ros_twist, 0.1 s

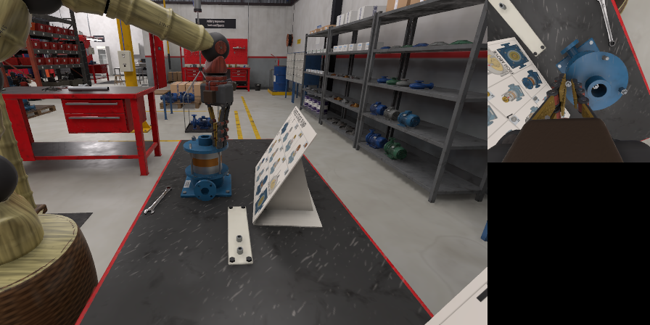R 573 228 185, 1 0 -100, -80 60 -1, 12. Camera 552 -614 435, 11 93 -36, 99 -12 1

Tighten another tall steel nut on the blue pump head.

twist: {linear: {x: 0.001, y: -0.003, z: -0.001}, angular: {x: 0.01, y: 0.00, z: -0.55}}
gripper: {position: 0.027}
